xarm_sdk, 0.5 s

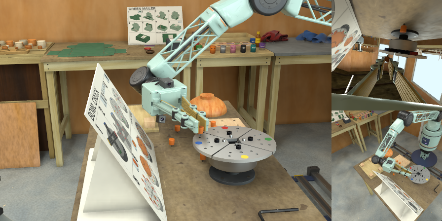R 928 313 130, -34 94 -7, -94 -34 0, 16. Base. Camera 1117 1251 507, -11 -94 -34, -99 11 -1
arm.set_servo_cartesian([928.0, 313.2, 130.0, 177.3, 85.8, -73.0])
arm.set_gripper_position(76)
base.move(0.0, 0.0, 0.0)

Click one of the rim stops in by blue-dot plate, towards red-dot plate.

arm.set_servo_cartesian([929.0, 313.6, 123.5, 177.4, 85.8, -73.0])
arm.set_gripper_position(2)
base.move(-0.1, 0.0, 0.0)
